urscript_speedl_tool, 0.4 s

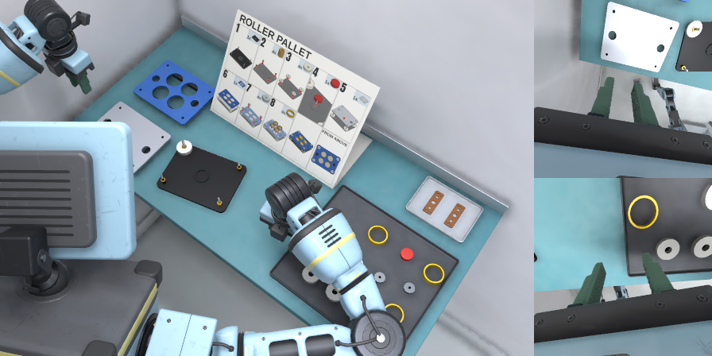R 24 1140 496, -1 100 1, 86 1 -51, 53. L -454 979 818, 0 100 1, 79 1 -61, 27. Base. Camera 1231, -2 87 50, 100 2 0

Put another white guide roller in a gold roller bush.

speedl(in_tool([-0.055, 0.178, 0.053, 0.00, 0.00, 0.00]), a=5) # right
rq_move(132) # right
speedl(in_tool([0.000, 0.000, 0.000, 0.00, 0.00, 0.00]), a=5) # left
rq_move(193) # left
set_base([0.000, 0.000, 0.000])
